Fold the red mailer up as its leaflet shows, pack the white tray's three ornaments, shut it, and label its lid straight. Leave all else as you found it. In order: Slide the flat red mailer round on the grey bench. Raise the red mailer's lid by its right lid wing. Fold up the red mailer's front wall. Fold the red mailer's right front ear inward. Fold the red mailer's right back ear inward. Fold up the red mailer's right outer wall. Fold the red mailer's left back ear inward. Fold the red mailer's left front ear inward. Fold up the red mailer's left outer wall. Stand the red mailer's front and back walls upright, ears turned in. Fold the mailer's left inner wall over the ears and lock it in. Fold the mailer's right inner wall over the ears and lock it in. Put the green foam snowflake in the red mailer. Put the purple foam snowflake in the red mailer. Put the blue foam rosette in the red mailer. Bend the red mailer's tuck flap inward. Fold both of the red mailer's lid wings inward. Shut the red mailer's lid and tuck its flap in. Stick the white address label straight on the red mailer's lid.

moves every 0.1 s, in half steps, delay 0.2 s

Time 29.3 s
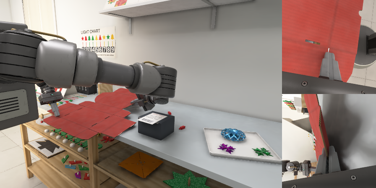C512 R487569506431536562546589500003e517522401 L387584489540586469439500420000e304494516

L498502501
L503480505496500496500
L508460512490500489500
L515462517486500480500
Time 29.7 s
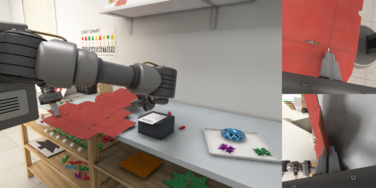C512 R487570506431536562546589499003e517522401 L387583489540586469439500421000e304494516

L517482521481500476500
L516494523480500474500
L519496524480500472500
L519496524480500472500
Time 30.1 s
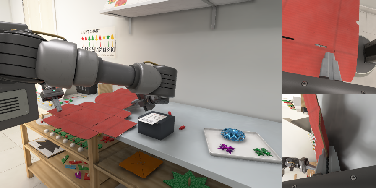C512 R488570506430537562547588500003e517522401 L390577493552575460439499421000e298495515

L516500523480500472500
L515510522481498476500
L512524519483498479500
L508524512491500487500
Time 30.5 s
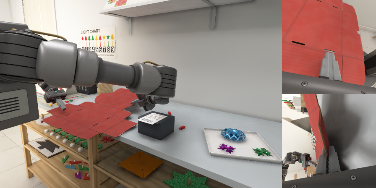C512 R488570506430537561547588500003e517521401 L394577498565558450439500421000e294503514

L504518504497500495500
L502512499
L499514498
R501500502
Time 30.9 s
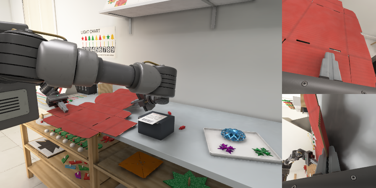C512 R488570506430537561547588500003e517521401 L395581500569549447439500421000e295510514

hold
hold
hold
L497512499
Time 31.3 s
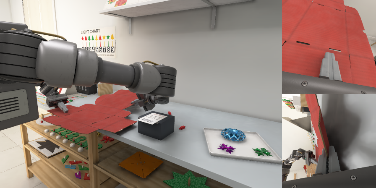C512 R487570506430537561547588500003e517521402 L395581500570548447439500421000e295511514

hold
hold
R504500503
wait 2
R498486496514500493500
R495470489530498488500
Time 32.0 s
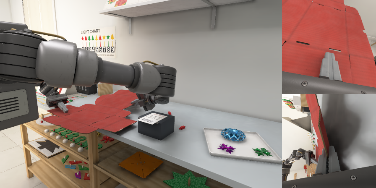C512 R487570506430537561547588500002e516521402 L395581500570548447439500421000e295511514

R489462483538496486500
R488464481538494486500
R483466479535492485500
R480468478534492483500
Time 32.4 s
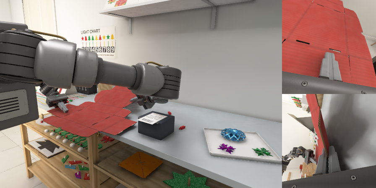C512 R486564504432531566552584515002e520522395 L395581500570548447439500421000e295511514

R480470477534490483500
R477474476535488485500e510496475
R474476475534488483500
R472478474532488484500
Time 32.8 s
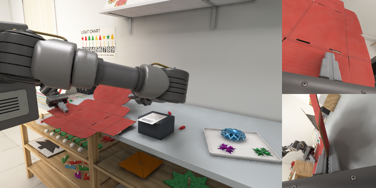C512 R484557499432522570560571536003e523522387 L395581500570548447439500421000e295511514

R471480472531486482500
R470482470531486482500
R469486469531486482500
R469488469531486481500
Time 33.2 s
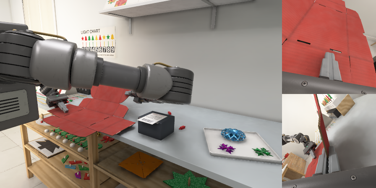C512 R480552493430513570565552555002e525521381 L395581500570548447439500421000e295511514

R469490469531486481500
R469492469530486479500
R468494467530486479500
R468496467530484479500
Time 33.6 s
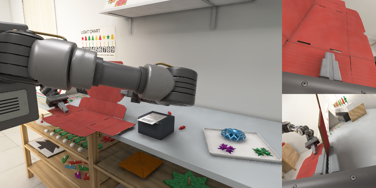C512 R475548486426507567566528570002e526521377 L395581500570548447439500421000e295511514

R469500469528484480500
R472504469527482478500
R472504469527482478500
R472506469524480477500
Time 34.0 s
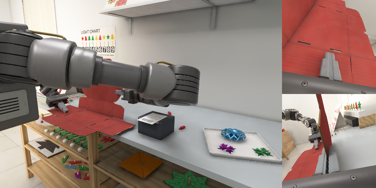C512 R470547480422505562563505578002e527520374 L395581500570548447439500421000e295511514

R472510471523480475500
R473512473523480475500
R473516473523482473500
R473518473521482474500
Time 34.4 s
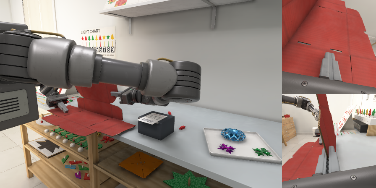C512 R464548473415507553550477583002e528517373 L395581500570548447439500421000e295511514

R474520475520482472500
R474520475519484471500e502462513
R475522477518484469500
R477524480517486471500
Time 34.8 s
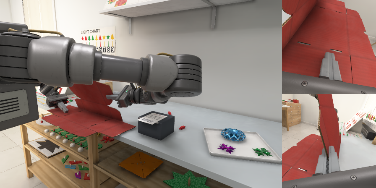C512 R459550467412514545534455582002e528512374 L395581500570549447439500421000e295511514

R486518489510490479500
R493510499501496493500
R504496513488504508500
R515488526479512521500
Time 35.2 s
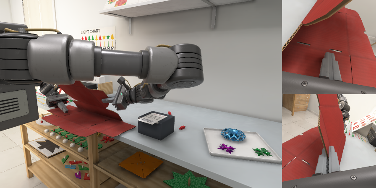C512 R455553462411524539518439578002e528507375 L395581500570548447439500421000e295511514

R520486532476516528500
R523486533474518528500
R523488533473518527500
R524490535473518527500
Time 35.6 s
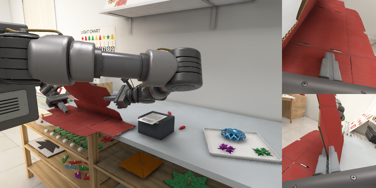C512 R458551466411517542529451582002e528510375 L395581500570548447439500421000e295511514

R524492535472518525500
R524494535471518523500
R524496535471520523500
R524500535470520521500
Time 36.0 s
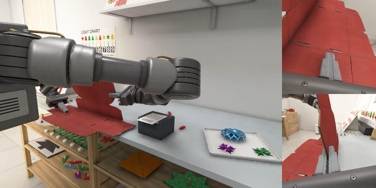C512 R463548472414508550547474584002e528516374 L395581500570548447439500421000e295511514

R525502537470518521500
R527504536469514519500
R526506539468514520500
R528508540467514519500
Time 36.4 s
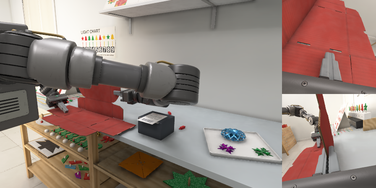C512 R468547479420504560560501580002e527520374 L395581500570548447439500421000e295511514

R527512536467512519500
R528514538467512519500
R527518536466512517500
R524516535468510516538
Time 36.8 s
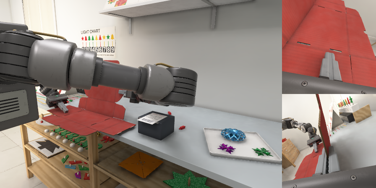C512 R474548486424507565564528571002e526522377 L395581500570548447439500421000e295511514

R515512522480508510500
R507506510492504502500
hold
hold
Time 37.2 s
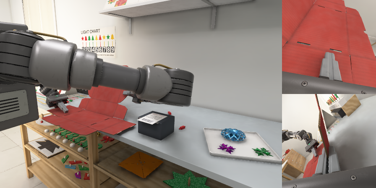C512 R478552492428512568564550559003e525523381 L395581500570548447439500421000e295511514

hold
R504500498
R523496480
R544492458e514482460
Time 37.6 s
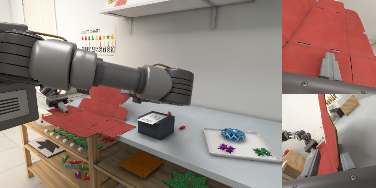C512 R478552493428513569564550558041e525522381 L395581500570548447439500421000e295511514

R557490448
R551492450
R532496471
hold
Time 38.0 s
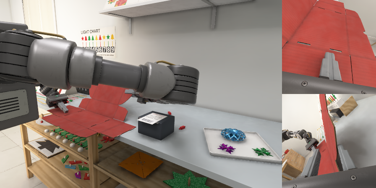C512 R486550485428513569565549558041e527519374 L395581500570548447439500421000e295511514

hold
R499502503
hold
hold
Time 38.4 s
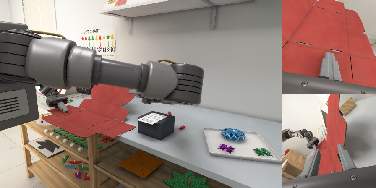C512 R490549481428513569564550558040e528518370 L395581500570548447439500421000e295511514

hold
R500502500
hold
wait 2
R499498503 L497508499
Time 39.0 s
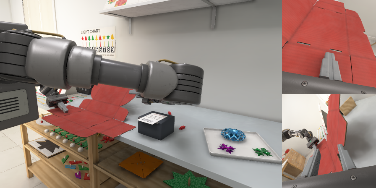C512 R490550481428513569564550558040e528518370 L395581500570548447439500421000e295511514

R499488503e501486502 L497500499e505484502
R499474503e501472502 L498484501e505468502
R500458500e500460500 L500464500e503458501
R501448497e501454497 L499448498e498452501
R501450497e501454497 L499450498e497454499
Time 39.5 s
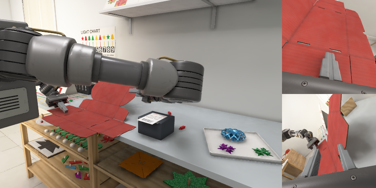C512 R490547482428513569564550558040e528516370 L395580500569549447439500420000e295508514

R500458500e500458500 L500458500e500458500
R498462501e500460500 L500462500e500460500
R500462500e500462500 L500462500e500462500
R500460500e500462500 L500460500e500462500
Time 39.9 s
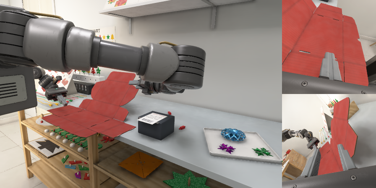C512 R490537481428513569564550558040e528506370 L395570500569550447440500420000e295499514

R500458500e500460500 L500458500e500460500
R500462500e500462500 L499462498e500460500
R500466500e500464500 L499464498e500462500
R500464500e500464500 L500464500e500464500
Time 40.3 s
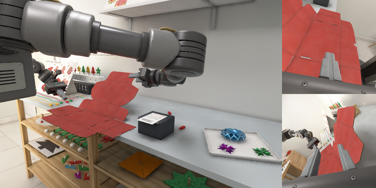C512 R490530481428513569564550558040e528498370 L395562500569550447440500420000e295490514

R500464500e500464500 L500466500e500466500
R499466498e500466500 L500466500e502466499
R499466498e498464501 L500466500e503464501
R500470500e499464503 L500470500e504464500
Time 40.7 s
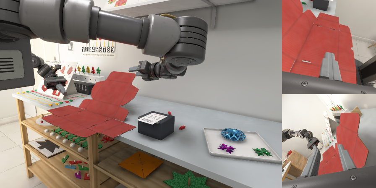C512 R490521482428513569564550558040e528490370 L395554500569550447439500420000e295483514

R500482500e499476503 L500482500e504476500
L500494500
L500500500
hold
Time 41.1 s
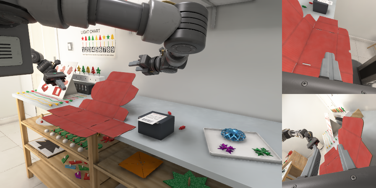C512 R490515481428513569564550558040e528484370 L395548500569550447439500420000e296476514

hold
hold
R477518471498512501460 L526522494511510508540
R454538442496526502500 L550548489519518515540
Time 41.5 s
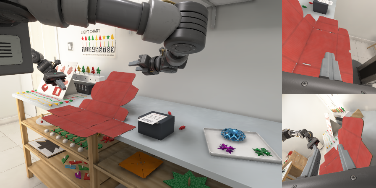C512 R490515481428513569564550558040e528484370 L395548500569550447439500420000e296476514

R444550423497532504500 L566558485523522520540
R446548422497532504500 L564558486524522522540
R442548424497530504500 L564558489524522522537
R442546428496530502500 L560558491524522522500
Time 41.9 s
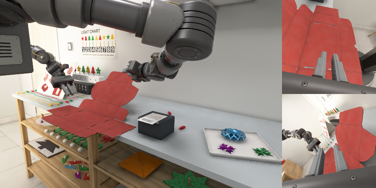C512 R481523470441513580573551545015e528487357 L405557498556563447430502429020e311476517

R441548426496530502500e486532453 L560558491524522522500
R443548425497530504500 L560558491525522519500
R443550425497530504500 L556566490522520518500
R442550428497530504500 L545568491519516515500
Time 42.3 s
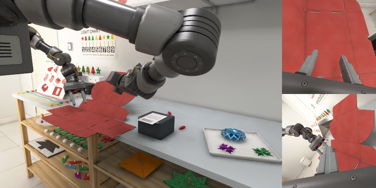C512 R468533455460515590580554527000e526493344 L418570496537579451419502442050e338475517

R438552433496528502500 L524550495512508510500
R432556440498526501500 L507526501
R425560448498524501500e427618492 L496516502
R422564458498520501500 L497512499
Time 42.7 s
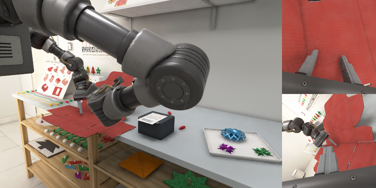C512 R458542442477516596582556510000e519508338 L426581494525586456414500450050e359479511

R419566471501514502500
R419568484501508502500
R416570497500504500500
R415570504
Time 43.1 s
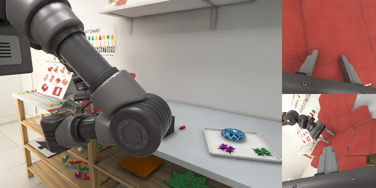C512 R440557432491517598582557498000e502531337 L426582495525587457414500449050e359480511

R419572507500502500500e419560522
R427578509
R449588518
R474594528
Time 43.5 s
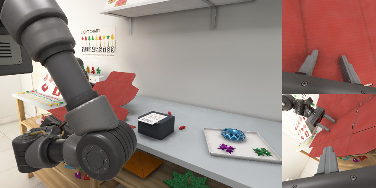C512 R423572432493517598582556496000e484546339 L426582495525587457414500449050e359480511

R494576547
R500548563
R499510565
R493482550e504502540
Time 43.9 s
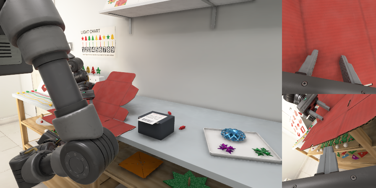C512 R418589440493516598582557497000e473553345 L426582495525587457414500449050e359480511

R494454525
R497436508497498499500
R506430508491492495500
R512434516488486488500
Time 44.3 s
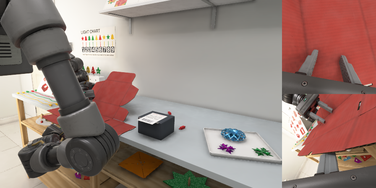C512 R417584448493517598582556496000e473554353 L426582495525586457414500449050e359480511

R518444522486482480500
R521456530486478476500
R528468538487476473500
R532476542489476472500e577440565
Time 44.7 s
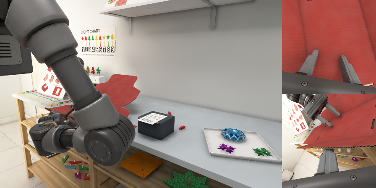C512 R419572451485528595588547500000e482549356 L426581495525586457414500449049e360480511

R534486546489476472500
R535494548489476472500
R536504547489476472500
R536514545489474472500
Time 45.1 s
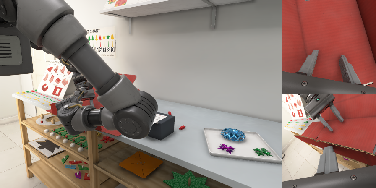C512 R425568459476541588595530512000e498538368 L426582495526586457414500449049e360480511

R531522540489474472500
R527524536490476476500 L496512496
R519518524494484483500
R511510508499496494500
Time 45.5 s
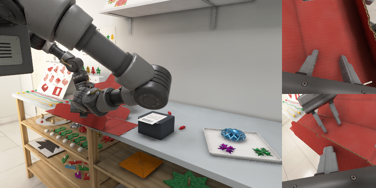C512 R431571466470553579595513528000e509522380 L426582495526587457414500449049e359480511

R506500481504510509500
R506492457508520521500
R509490442508524525500
R511490437509522522500
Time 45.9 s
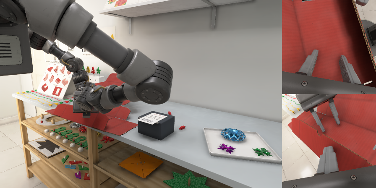C512 R432571466469553579595513529000e511519382 L426582495526587457414500449049e359480511

R516498428e498518419
R520508423499500503500
R521516434494488492500
R517522449492478484500
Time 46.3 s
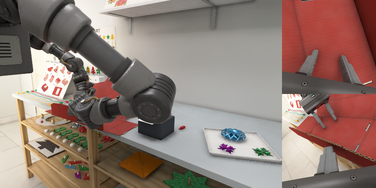C512 R434569451472545585595523519000e509526365 L426582495526587457414500449049e359480511

R517522463489474478500
R516522465489474478500
R516522465489474478500
R515522463489472478500
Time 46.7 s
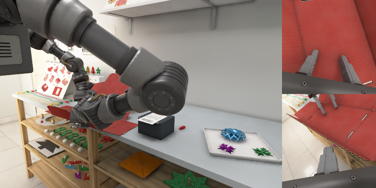C512 R438573442466553578594515530000e515518358 L426582495526587457414500449049e359480511

R518520464488472479500
R517520467488474479500
R511512481493484486500
R504506494
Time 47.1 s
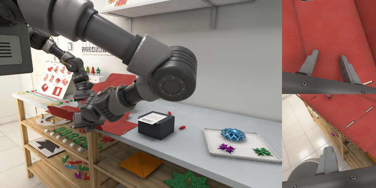C512 R442577433461565565587503549000e520509358 L426582495526587457414500449049e359480511

hold
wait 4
R498498501
hold
hold
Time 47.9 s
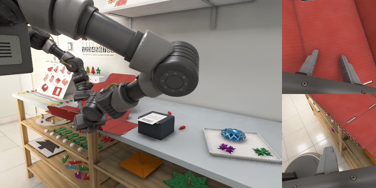C512 R442579432461568562584500553000e521507358 L426582495526587457414500449049e359480511

R501500502
hold
R512494510498498501500
R532484524498494501500
R546476540500492500500e521448521
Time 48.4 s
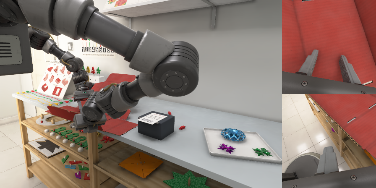C512 R442578432461568562584500554000e521507359 L426582495526587457414500449049e359480511

R548474548500492500500
R538476555
R524478562
R505482569
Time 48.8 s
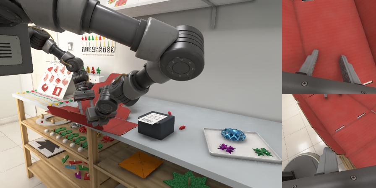C512 R451573440457568560582500558000e525498362 L426582495526587457414500449049e359480511

R488484571
R468490562
R452494552
R442500540e477514567
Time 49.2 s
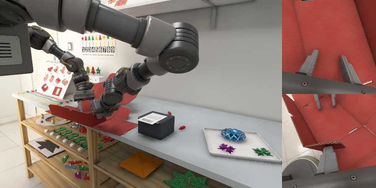C512 R451570453457568559581500558000e525495373 L426582495526587457414500449049e359480511

R434506524500500500500
R444508510
R470504502
R508484498
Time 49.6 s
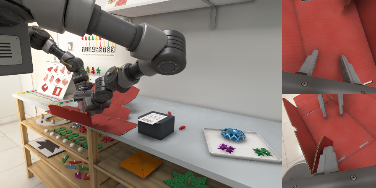C512 R441570460458568559581500558000e520498386 L426582495526587457414500449049e359480511

R545456496
R563432496500498500500
R559420498500496500500
R563438509500492500500
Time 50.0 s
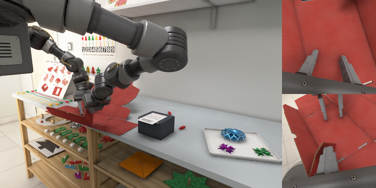C512 R443565460458568560581500558000e521496386 L426582495526587457414500449049e359480511

R579478526498488501500e517452476
R594508536498484501500e509470487
R597518539500482500500e504482496
R596520537500482500500e499492507
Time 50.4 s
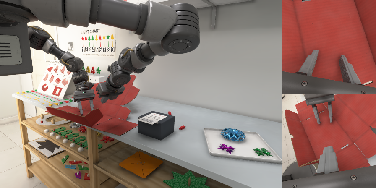C512 R458555463454568556577500563000e526483379 L426582495526587457414500449049e359480511

R596522537500484500500e496490520
R595522540500484500500e492494533
R596526542500484500500
R578540546500486500500
